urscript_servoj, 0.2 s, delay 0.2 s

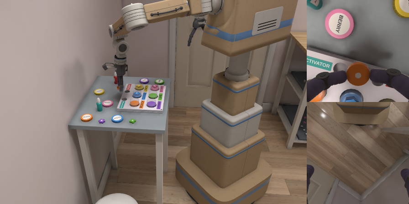R joints 89 -7 -96 76 -84 1 83, 360 -22 938, -2 0 -100, 0 100 0, 126, tips 0 -74 146, 0 74 147. L joints 75 85 -105 94 -58 -9 -102, 253 585 846, 3 9 -100, 94 -34 0, 28, tips 0 23 130, 0 -22 130. Torso joints 562. Base. Camera -885 1088 1559, 71 -44 -54, -54 -84 -2
servoj([1.5555, -0.1195, -1.6756, 1.3220, -1.4647, 0.0198, 1.4430]) # right
rq_move(0) # right
set_thumb([0.000, -0.074, 0.146]) # right
set_index([0.000, 0.074, 0.147]) # right
servoj([1.3012, 1.4895, -1.8254, 1.6461, -1.0175, -0.1541, -1.7736]) # left
rq_move(197) # left
set_thumb([0.000, 0.023, 0.130]) # left
set_index([0.000, -0.022, 0.130]) # left
set_torso([0.562])
set_base([0.000, 0.000, 0.0000])

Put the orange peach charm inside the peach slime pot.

servoj([1.5556, -0.1198, -1.6763, 1.3203, -1.4641, 0.0198, 1.4418]) # right
servoj([1.1880, 1.7241, -1.8842, 1.9364, -0.8631, -0.2656, -1.8121]) # left
rq_move(228) # left
set_thumb([0.000, 0.021, 0.129]) # left
set_index([0.000, -0.019, 0.129]) # left
